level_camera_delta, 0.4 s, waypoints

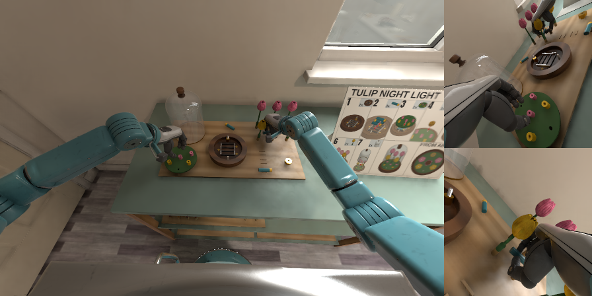R 192 520 460, -2 99 15, -17 -15 97, 2, tips 18 34 106, 18 58 108, 7 44 65. L -160 474 338, 0 100 0, -44 0 -90, 28, tips 15 -25 124, 23 -68 125, 6 -68 125. Base. Camera 548, 0 80 59, 100 0 0

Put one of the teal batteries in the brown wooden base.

R506499455499507500498t500502499i500496498m500500500 L500500500500500500501t500500500i500500500m500500500 B500500500
